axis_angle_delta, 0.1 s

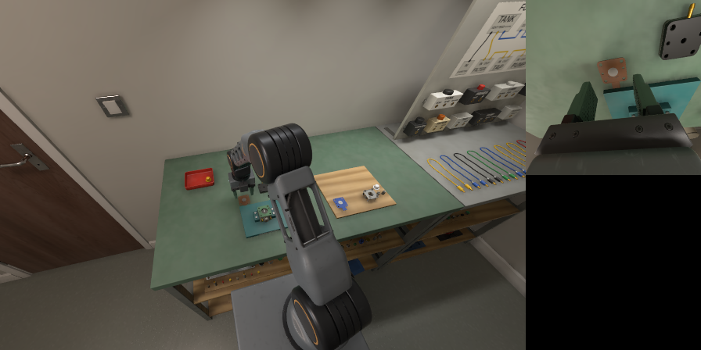R 536 91 57, -1 0 -100, 0 -100 0, 56. Base. Head -15 47. Camera 17 146 714, 66 -18 -73, -26 -97 0

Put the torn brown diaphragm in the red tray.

position: 0.0 0.0 -0.3
